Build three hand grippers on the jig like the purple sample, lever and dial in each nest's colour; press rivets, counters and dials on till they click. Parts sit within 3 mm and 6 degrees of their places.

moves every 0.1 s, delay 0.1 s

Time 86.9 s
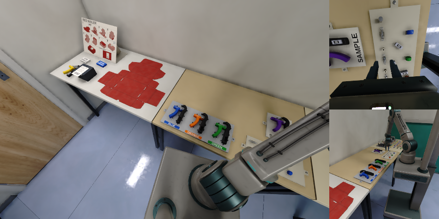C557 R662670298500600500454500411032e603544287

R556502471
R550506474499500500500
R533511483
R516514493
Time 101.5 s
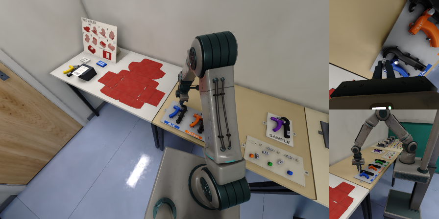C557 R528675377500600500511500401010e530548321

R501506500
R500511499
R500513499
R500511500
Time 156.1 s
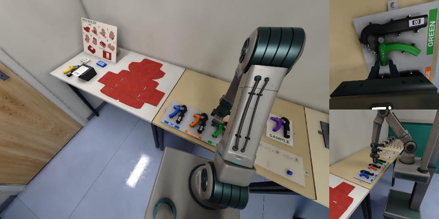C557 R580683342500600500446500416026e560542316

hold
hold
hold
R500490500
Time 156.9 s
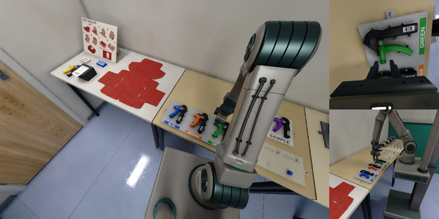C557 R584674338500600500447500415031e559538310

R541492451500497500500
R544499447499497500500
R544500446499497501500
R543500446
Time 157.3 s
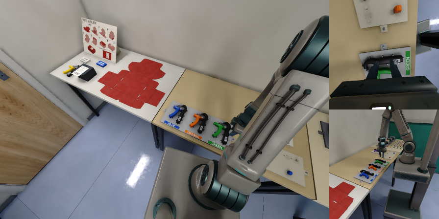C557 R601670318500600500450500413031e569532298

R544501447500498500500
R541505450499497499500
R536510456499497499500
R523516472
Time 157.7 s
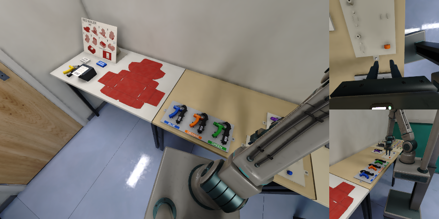C557 R618672297500600500454500411031e583532287

R510519488
R501513498
R499504501500500500500
R499500500
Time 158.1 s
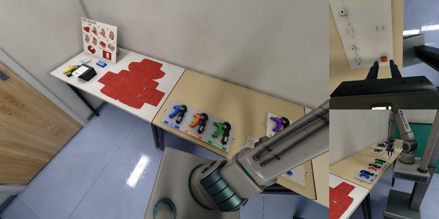C557 R623678292500600500454500411031e593536284

hold
R500501500500500500497
R500506500
R500511500
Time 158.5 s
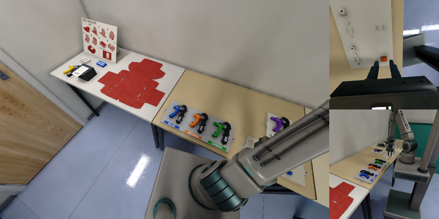C557 R623678292500600500454500411028e593536284

R500513500
R500513500
R500509500500499500500
R500506500
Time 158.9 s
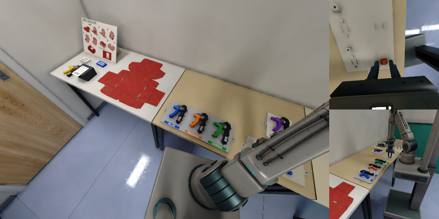C557 R623683292500600500454500411028e598540285

hold
hold
hold
R500500500500500500471
hold
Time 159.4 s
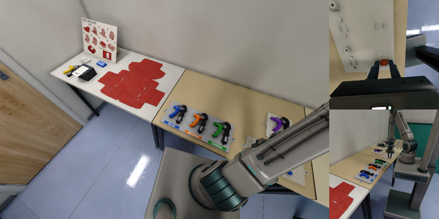C557 R622684292500600500455500411028e599541286

hold
hold
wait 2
R500491500
R498481502
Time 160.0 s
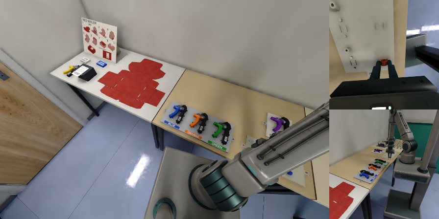C557 R622684292500600500455500411019e599541286

R488470511500501500500
R476466521
R463475533500501500500
R455489541500502500500
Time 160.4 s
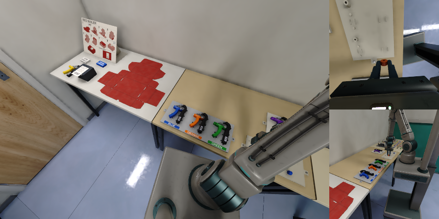C557 R616672298500600500454500411019e586533286

R451498546500502500500
R449500547500502500500
R448500546501502500500
R449500546
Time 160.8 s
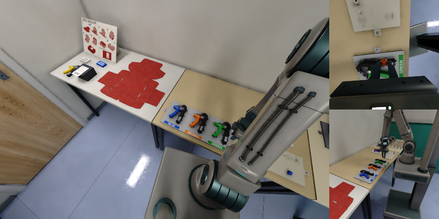C557 R595670317500600499451500413019e569531295

R450500546501502501500
R449500547
R449500547500502500500e465507516
R449500546e465509515
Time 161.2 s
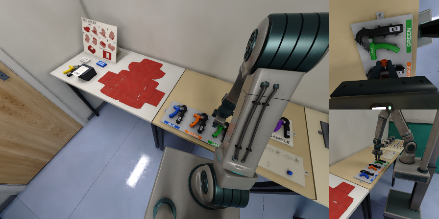C557 R573670336500600500449500414019e553532303

R449500546501502500500
R450501545
R455508541501502500500
R463517533
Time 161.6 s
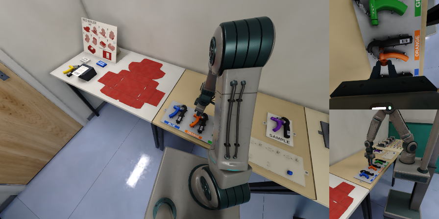C557 R552671355500600500447500415019e538537310

R479522519
R493521507
R500513500
hold
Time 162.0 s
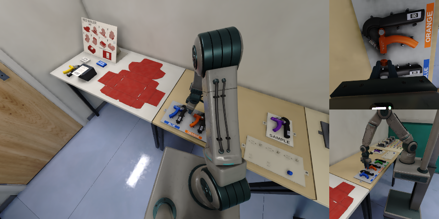C557 R544679362500600500446500416019e531544318

hold
R501499500
hold
hold
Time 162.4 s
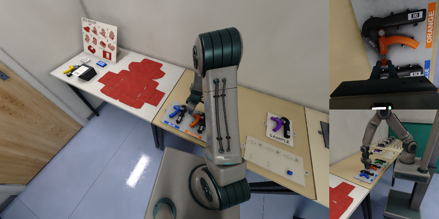C557 R544680361500600500446500416019e531545319

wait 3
R501505499
R503509497
R505509496
R506505495
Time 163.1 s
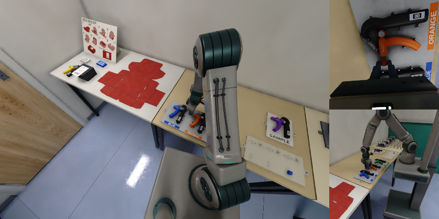C557 R545682361500600500446500416019e532546320

R506502495
R506501496
R504501497
hold
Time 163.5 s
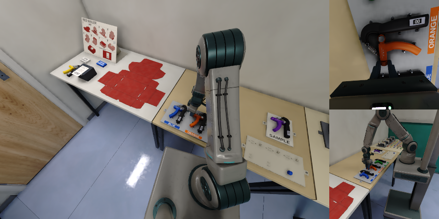C557 R547683359500600500446500416019e534546320

hold
hold
R503501498
R506500496
R507500496
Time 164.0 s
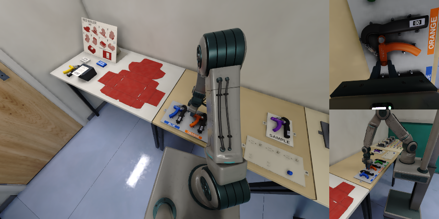C557 R547683359500600500446500416019e535546320

R507500496
R508501495
R507501496
R505501497
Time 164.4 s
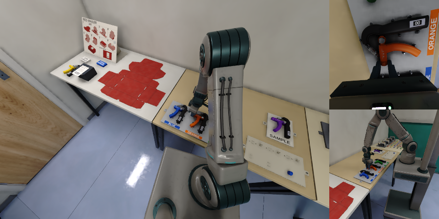C557 R548682359499600501446501416019e537545320

R503501499
R501501500
R500501500499500499500
R500500500
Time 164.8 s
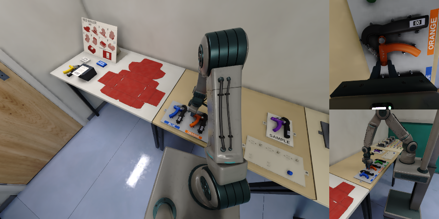C557 R548683359500600500446500416019e535546320

R500500500
hold
hold
R500500500500500500510
R500500500500500500507
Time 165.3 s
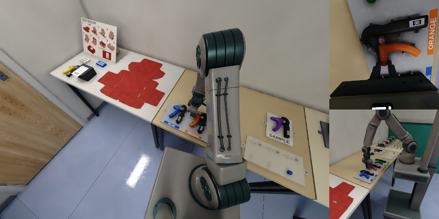C557 R547683359500600500446500416019e534546320

hold
hold
hold
hold
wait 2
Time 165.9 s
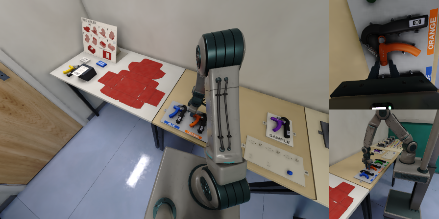C557 R547683359500600500446500416026e534546320

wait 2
R500492500
R502482498500500500505
R512472490
R524469480
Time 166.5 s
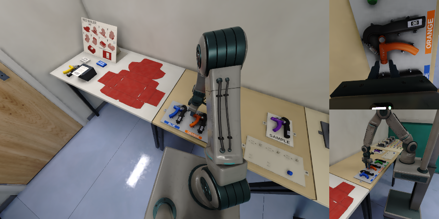C557 R548679359501600500446500416032e534544318

R539478470500499501500
R548491463
R553499460499499500500
R553501459499498499500
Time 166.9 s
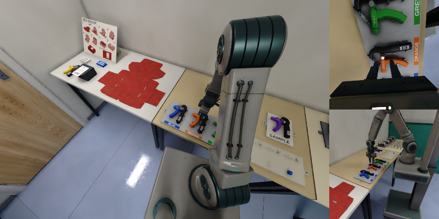C557 R562670348500600500447500415031e543535308

R553500458
R554500458500499500500
R554500459500499500500
R553500459499499500500
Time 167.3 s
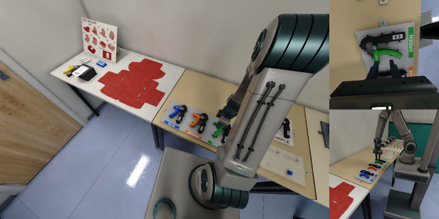C557 R585670330500600500449500414031e559532302

R553500459499499500500
R553500459
R553501459499499500500
R553500459499498500500
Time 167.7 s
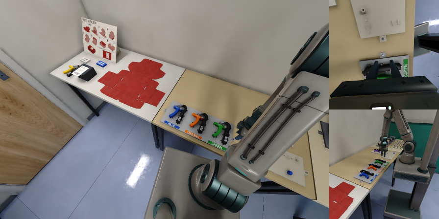C557 R608670313500600500450500413031e575532294

R553500460
R553500460500499499500
R553500459500499500500
R553500459500499500500
